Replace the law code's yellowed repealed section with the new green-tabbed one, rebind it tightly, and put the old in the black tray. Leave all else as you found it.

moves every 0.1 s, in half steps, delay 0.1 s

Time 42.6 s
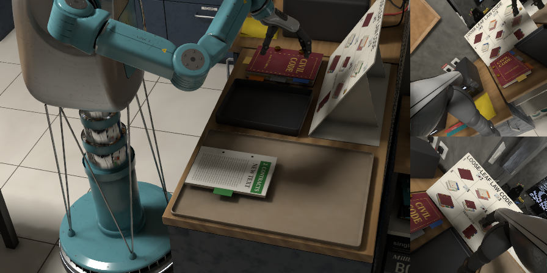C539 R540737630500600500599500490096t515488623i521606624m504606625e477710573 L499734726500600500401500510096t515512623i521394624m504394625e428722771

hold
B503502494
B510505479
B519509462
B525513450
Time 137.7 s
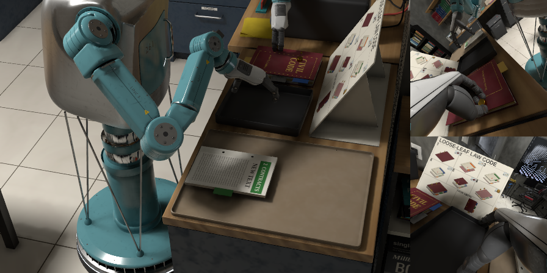C539 R518760616511594531594500467096t515488623i521606624m504606625e458745549 L541774700501600501510499600012t515466624i525439625m506438625e493704768

L501500498499614502500m500498500
L501498498500614500500
L500500497502614501500
L500500497502616501500t500501500i500499500m500501500e561502421
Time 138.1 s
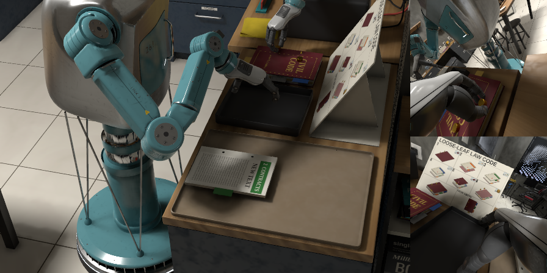C539 R518760616511594531594500467096t515488623i521606624m504606625e458745549 L542774700501600499579500561016t515467624i524437625m506436625e508706755

L501500498502616501500t500502500
L501498498502616501500m501500500
L498498499502614501500t500500501i499502500m500501500e528492448
L498498499502614501500t501496500
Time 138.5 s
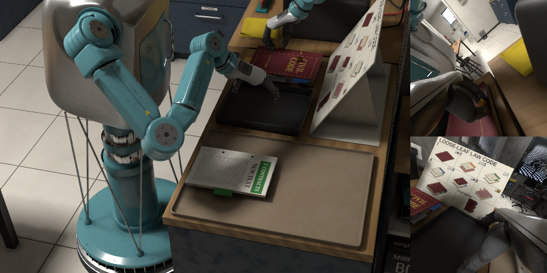C539 R518760616511594531594500467096t515488623i521606624m504606625e459745549 L542774700500600499598500481017t515469624i524437625m506437625e518707740

L501498498502590501500t501491498i499504499m500504499
L501500498503544500500t502486496i499507498m500507498
hold
L500500500500500500500
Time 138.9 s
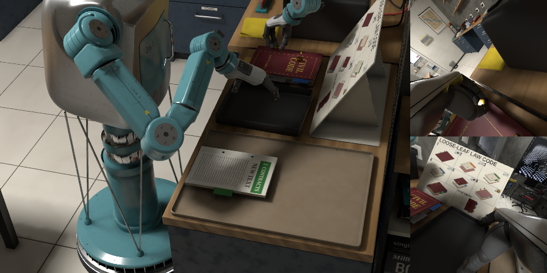C539 R518761616511594531594500467096t515488623i521606624m504606625e458745549 L542774700500600500576500436010t516465624i523440625m506439625e520705735

Lt500488496m500506498
hold
L499500502500476500500m500507497
L499500502500430500500e493502515
L499500502500398500500
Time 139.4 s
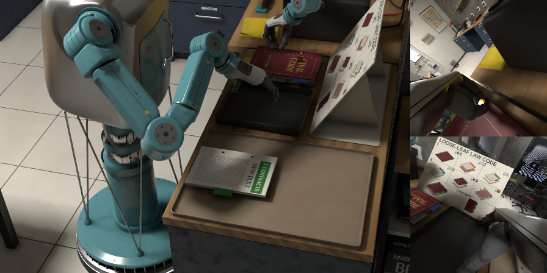C539 R518760616511594531594500467096t515488623i521606624m504606625e458745549 L542774700500600500581500441010t516465624i524441625m507439625e520706735

L499500502500388500500
L499500502500388500500e469502555
L499500502500388500500
L500500500501388498500
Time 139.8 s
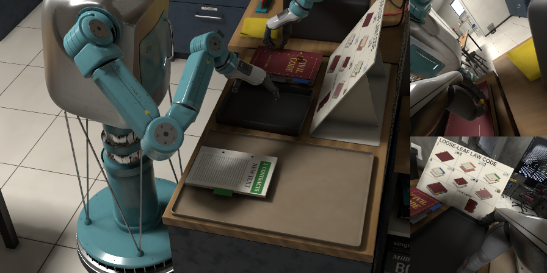C539 R518761616511594531594500467096t515488623i521606624m504606625e458745549 L541774700500600500599500516010t516465624i524441625m507439625e516707743

L500500500501388498500
L499500502498388499500e433488574
L500500500498386499500
L500500500498390499500
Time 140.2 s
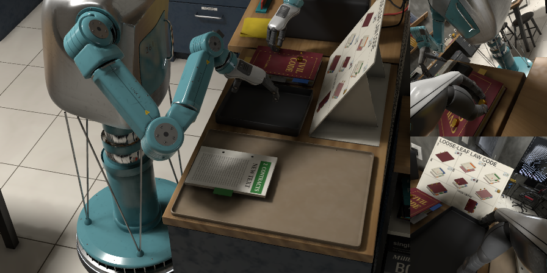C539 R518760616511594531594500467096t515488623i521606624m504606625e458745549 L541774700500600501555499584010t516465624i524441625m507439625e504706759

L500502500498396499500
L500500500498424499500t500492497i499503499m499504498
L500500500500498500500t500498500i500501500m500501500
L503502500499566502500t500501500i500499500m500499500
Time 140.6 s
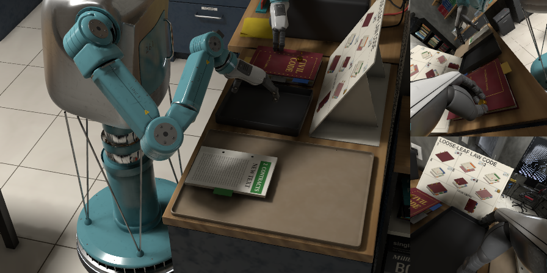C539 R518760616511594531594500467096t515488623i521606624m504606625e458745549 L541774700500600500486500599010t516465624i524441625m507439625e490703769

L503502500499600502500t500502500i500499500m501499500e567510452
L501500498500612500500i500498500m500499500
L501500498500616500500i500499500m500499500
L501500498502614501500e573508423
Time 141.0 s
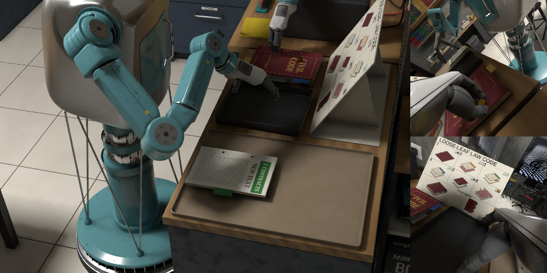C539 R518761616511594531594500467096t515488623i521606624m504606625e458745549 L541774700501600500546500589014t516467624i524438625m507437625e502705761

L501500498502614501500
L501498498502616501500i500501500
L498500499502616501500e544498432
L498500499502614501500m500502500
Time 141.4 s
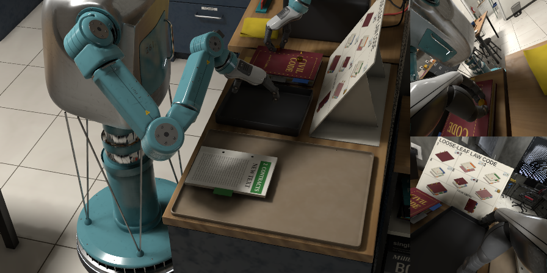C539 R518761616511594531594500467096t515488623i521606624m504606625e459745549 L542774700500600499597500525015t516467624i524438625m507437625e515707745

L501498498502614501500m500501500
L500498497502604501500t500494499i499502500m499503499e518488463
L500498500501532498500t500488497i499505499m499505498
L500500500501444498500t500487496i499505498
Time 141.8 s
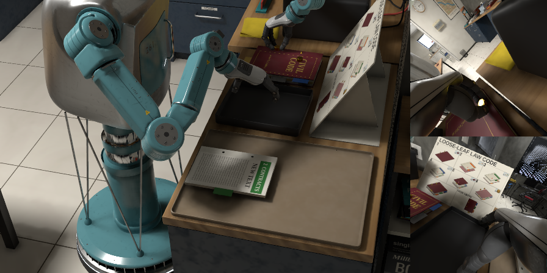C539 R518760616511594531594500467096t515488623i521606624m504606625e459745549 L541774700500600499585500447013t516467624i524439625m507438625e520706735

L500502503502398501500t500488496i499507498m500506498
L499500502502388501500e475504545
L497498500500386500500t503489497
L499498502498386499500t505488497
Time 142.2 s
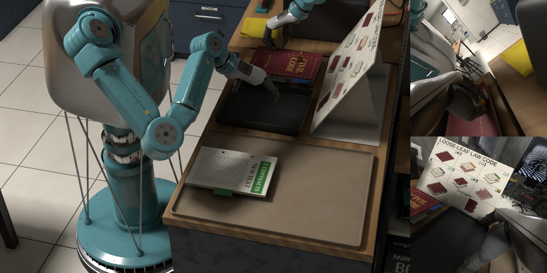C539 R518761616511594531594500467096t515488623i521606624m504606625e458745549 L542775700500600500600500502010t512465623i524441625m506439625e517707741

L499500502498386499500t507488497
L500500500500386500500t507490497i499504499m500505498e437490575
L499500502500388500500t507490497
L497498500498388499500t506491497
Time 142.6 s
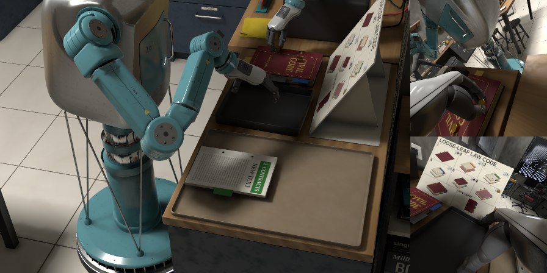C539 R518760616511594531594500467096t515488623i521606624m504606625e458745549 L541775700500600501565499576010t513465624i524441625m506440625e506706756

L498498499498392499500t505494498i499503498m500503498
L500500500498398499500i499502499
L503500500498452499500t500497499i500501500m500503499
L503498500497530500500t498500500i500500501m500500501
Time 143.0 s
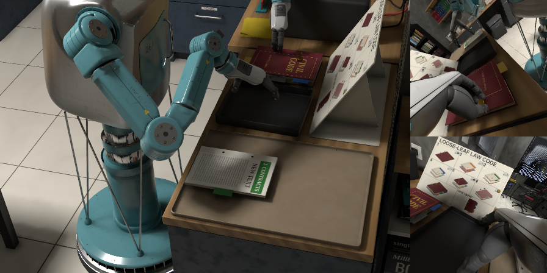C539 R518760616511594531594500467096t515488623i521606624m504606625e458745549 L541775700500600501491499600010t517465624i524441625m507438625e491704769

L504500498499582502500t498501500i500499500m500499500e555506463
L504500498499606502500t498502500i500499500
L501498498500614500500t498502500i500498500m500498500
L500500497499616502500e573510426
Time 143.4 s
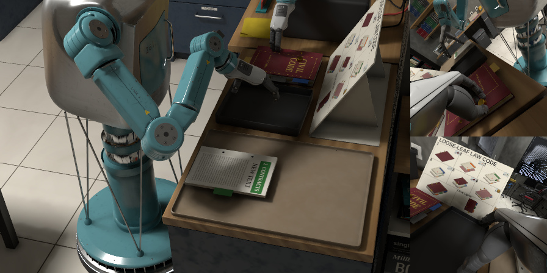C539 R518761616511594531594500467096t515488623i521606624m504606625e459745549 L541774700500600500534499594014t516467624i524439626m507437625e500705763

L501500498500616503500m499500500
L501498498502616501500m500501500
L500498497502616501500t500501500i500499500e549500429
L500498497502616501500t500502500
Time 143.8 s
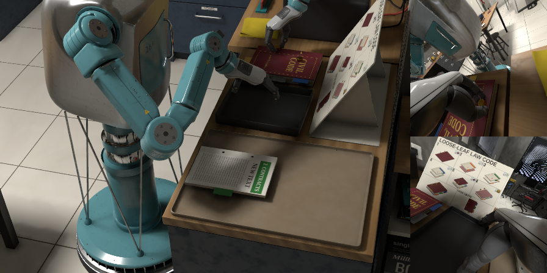C539 R518761616511594531594500467096t515488623i521606624m504606625e458745549 L541775700501600500593500537016t515468624i524438626m506436625e513707747

L500498497502616501500t500498501i500503500m500504500
L500498497502616501500t501497499i499503499m500502499e523488457
L498498499502580501500t501492498i499505498m499504498
L500498500502494501500t501488496i499506498m499505498
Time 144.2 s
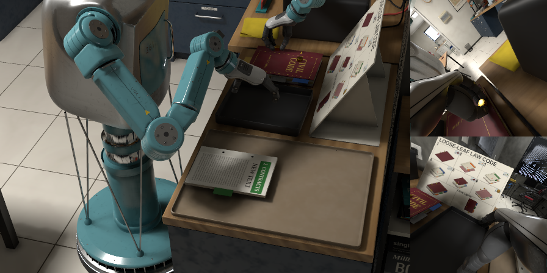C539 R518761616511594531594500467096t515488623i521606624m504606625e459745549 L541774700501600500590499455013t515467624i524439625m507439625e520706736

L500500503500420500500t501488496i499507498m500505498
L500500503500390500500t501491498i499505499m500504499e478506539
L499500502500386500500t502490497i499505499m500505498
L500500500500388500500t503489497
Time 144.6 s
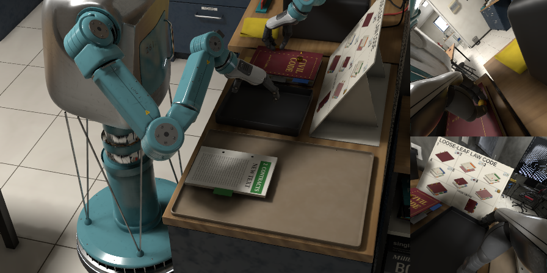C539 R518760616511594531594500467096t515488623i521606624m504606625e459745549 L542774700501600500600499490010t513465623i524442625m506439625e518707740

L500500500499388502500e453498568
L499500502500386500500t505488496i499506498m500507497
L498498499498386499500t506490497i499504498
L498498499498388499500t506489497i498505498
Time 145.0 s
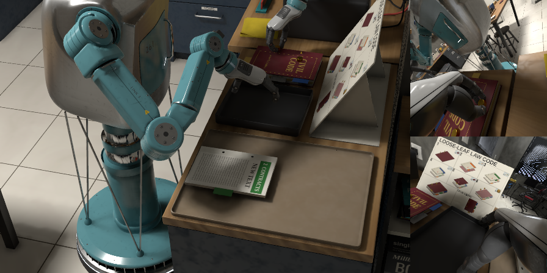C539 R518761616511594531594500467096t515488623i521606624m504606625e458745549 L541775700500600501574499568009t512465623i524442625m506439625e508706754

L500498500498390499500
L500498500498394499500
L501498498498406499500m499508497
L501498498498442499500
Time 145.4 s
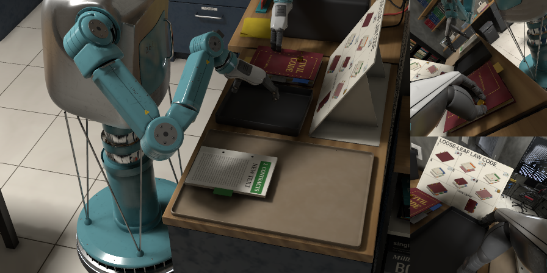C539 R518760616511594531594500467096t515488623i521606624m504606625e458745549 L541775700500600501502499600009t514465624i523443624m507438625e493704768

L503500500498478499500
L503500500t502491497i500501500
Lt500490497m499509496
L503500503500508500500t500493498m499507497
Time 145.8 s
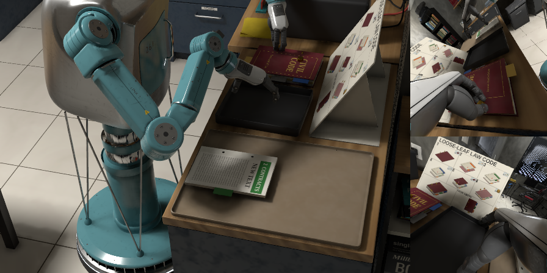C539 R518760616511594531594500467096t515488623i521606624m504606625e458745549 L541774700500600500476500597008t517464624i523445624m507438625e489703771

L503500503500542500500t500498499m500502499e526500485
L504500501502578501500t500501500i500500499m501500500
L506500500500598500500t500502500i500499500m501499500
L504500498499604502500t499502500i499499500m500498500
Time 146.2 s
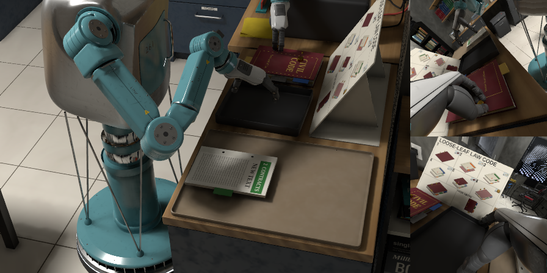C539 R518760616511594531594500467096t515488623i521606624m504606625e458745549 L541774700500600501504499600010t518465624i523443624m506438625e494704767

L503500500499604502500i499499500e573510436
L501500498500604500500m500499500
L503500497500604500500t499500500i500500499
L503500497502604501500t497502501i501497501m500503500e555502429
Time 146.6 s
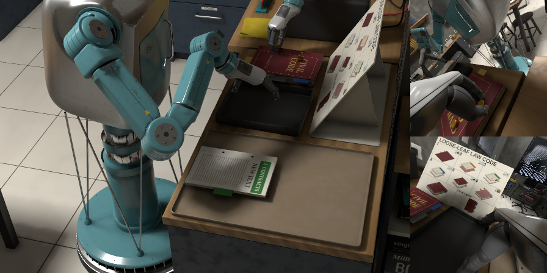C539 R518761616511594531594500467096t515488623i521606624m504606625e459745549 L542774700501600500571500571014t518468624i523441625m507436625e507706755

L501498498502602501500t498498500i501499501m500502500
L501498498502590501500t499492498i500502500m499504498
L501498498502522501500t501486496i499507498m499506497
L498500499502446501500t501486496e484498526
